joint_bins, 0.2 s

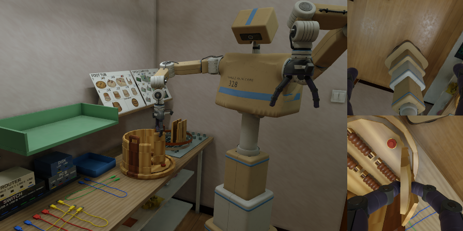R joints 83 47 -101 92 -73 -4 61, 389 -343 257, 0 3 -100, 28 96 3, 7, tips 0 -11 145, 0 12 146. L joints 156 44 -140 104 -85 41 -89, 336 401 561, 0 0 -100, 77 -64 0, 126, tips 0 75 146, 0 -74 147. Torso joints 738. Base. Camera 1189 829 716, -59 -77 -24, -80 61 2

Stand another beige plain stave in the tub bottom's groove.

121 109 126 100 136 130 113 0 128 128 128 128 128 128 128 128 128 129 128 128 128 255 128 128 128 128 128 128 128 128 128 128
